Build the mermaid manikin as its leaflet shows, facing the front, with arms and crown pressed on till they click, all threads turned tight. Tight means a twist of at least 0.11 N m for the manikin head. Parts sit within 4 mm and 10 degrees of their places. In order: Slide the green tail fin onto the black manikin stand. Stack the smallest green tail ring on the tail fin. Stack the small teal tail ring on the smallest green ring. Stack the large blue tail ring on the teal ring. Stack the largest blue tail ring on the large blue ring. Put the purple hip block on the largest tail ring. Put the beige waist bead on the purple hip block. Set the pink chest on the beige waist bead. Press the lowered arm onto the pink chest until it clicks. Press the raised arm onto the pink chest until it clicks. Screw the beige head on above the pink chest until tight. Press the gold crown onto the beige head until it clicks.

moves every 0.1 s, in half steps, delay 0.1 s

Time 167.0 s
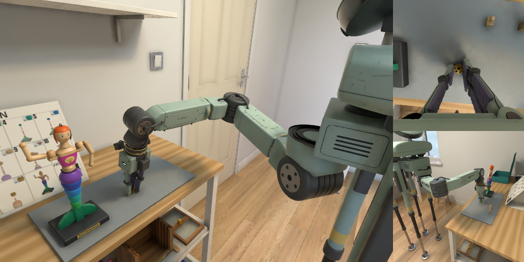C523 R452613407482598511553500585019e536555452

hold
hold
hold
R500476500
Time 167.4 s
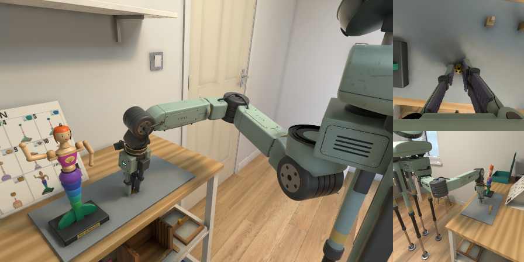C523 R451613407482598511553500585018e536555452

R499450496
R495428482
R490416465500498500500
R487410456500496500500
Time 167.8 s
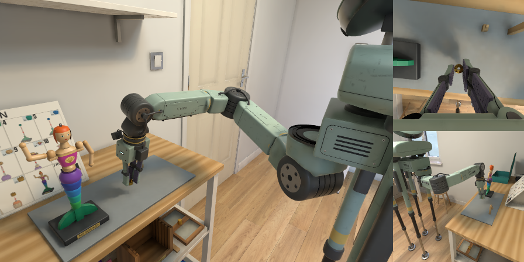C523 R451601404482598511553500585018e535550451

R484406451
R485408449500498500500
R487410450500498500500
R486408451500496500500
